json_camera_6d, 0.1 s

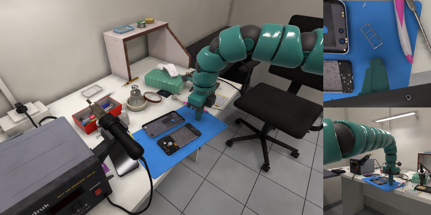R 139 36 669, 2 76 64, 64 -51 58, 0. Camera 472, -2 -77 -64
{"arm": {"position": [0.139, 0.036, 0.669], "rotation": [-0.770, -0.401, 0.496, 0.638, -0.505, 0.582], "gripper": 0.000}}

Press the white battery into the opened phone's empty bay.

{"arm": {"position": [0.141, 0.038, 0.669], "rotation": [-0.770, -0.398, 0.498, 0.637, -0.505, 0.582], "gripper": 0.000}}
